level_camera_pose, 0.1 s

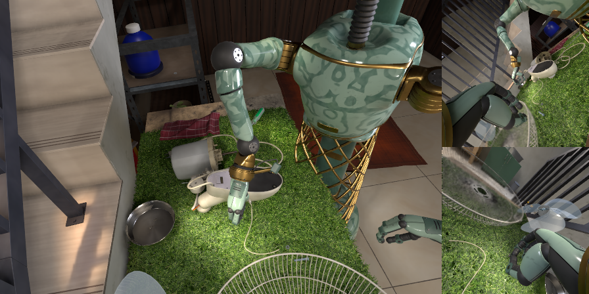R -14 637 365, -3 100 -7, -44 -8 -90, 0, tips 15 33 90, 17 44 91, 5 37 55. L 306 581 267, -45 89 8, 85 45 -26, 9, tips 13 -29 105, 17 -50 105, 3 -50 105. Camera 740, -7 71 71, 100 10 0
R496659341497600493456492410000t500500500i500500500m500500500 L577645317455589508585545474009t500500500i500500500m500500500

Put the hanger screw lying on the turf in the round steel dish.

R484657340494599490448489415000t500503499i500497499
